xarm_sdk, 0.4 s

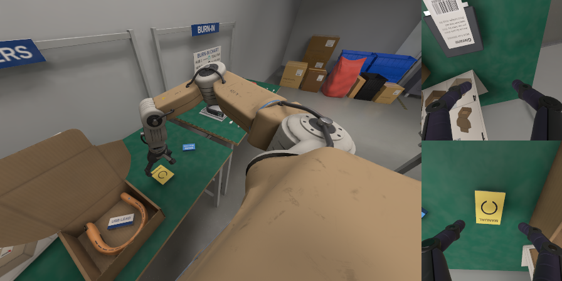R 476 -272 108, 25 0 -97, 0 100 0, 89, tips 0 -53 146, 0 52 146. L 483 361 226, 34 6 -94, 14 98 11, 67, tips 0 42 146, 0 -42 147. Base. Head -57 42. Camera 64 -70 631, 40 -62 -68, -83 -55 0
right.set_servo_cartesian([476.1, -272.0, 107.9, -179.8, 14.7, 180.0])
right.set_gripper_position(597)
right.move_thumb(0.0, -52.7, 145.8)
right.move_index(0.0, 52.4, 146.2)
left.set_servo_cartesian([482.8, 361.1, 225.6, 173.2, 19.0, 169.8])
left.set_gripper_position(453)
left.move_thumb(0.0, 42.2, 146.3)
left.move_index(0.0, -41.5, 146.9)
base.move(0.0, 0.0, 0.0)
head.move(-56.6, 42.4)

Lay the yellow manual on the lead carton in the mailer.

right.set_servo_cartesian([476.6, -281.2, 103.2, -179.7, 14.2, 177.8])
right.set_gripper_position(600)
right.move_thumb(0.0, -52.4, 146.1)
right.move_index(0.0, 52.8, 146.2)
left.set_servo_cartesian([482.7, 361.6, 225.7, 173.2, 19.0, 169.8])
left.set_gripper_position(455)
left.move_thumb(0.0, 42.1, 145.6)
left.move_index(0.0, -41.8, 146.9)
base.move(0.0, 0.1, 0.0)
